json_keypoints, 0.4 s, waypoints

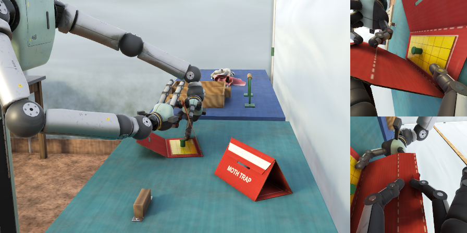R 596 62 962, 43 90 5, -5 -3 100, 8, tips 0 -17 145, 23 98 133, 0 9 145, -23 98 133. L 622 129 882, -5 -94 -35, -18 35 -92, 81, tips 0 50 145, 23 -103 129, 0 -49 147, -23 -103 129. Base. Camera 767 -1473 1319, -12 96 -24, 99 12 -2
{"right": {"points": [543.7, -45.7, 956.5, 596.4, 62.7, 948.2, 595.0, 61.8, 976.5], "thumb": [0.0, -17.4, 145.2], "index": [23.0, 97.7, 133.3], "middle": [0.0, 8.6, 144.5], "ring": [-23.0, 97.7, 133.3]}, "left": {"points": [627.3, 241.2, 923.6, 612.6, 146.5, 835.5, 630.5, 111.1, 928.5], "thumb": [0.0, 50.1, 144.8], "index": [23.0, -102.5, 129.2], "middle": [0.0, -48.8, 146.7], "ring": [-23.0, -102.8, 128.9]}, "base": [0.0, 0.0, 0.000]}

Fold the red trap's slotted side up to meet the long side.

{"right": {"points": [516.4, -50.3, 957.2, 568.7, 58.0, 946.4, 568.9, 57.3, 972.6], "thumb": [0.0, -16.1, 145.2], "index": [23.0, 98.3, 133.8], "middle": [0.0, 7.4, 144.0], "ring": [-23.0, 98.3, 133.8]}, "left": {"points": [625.9, 241.1, 920.2, 611.1, 147.5, 829.2, 629.7, 110.0, 927.7], "thumb": [0.0, 57.8, 143.9], "index": [23.0, -102.1, 129.6], "middle": [0.0, -46.8, 145.7], "ring": [-23.0, -103.1, 129.0]}}
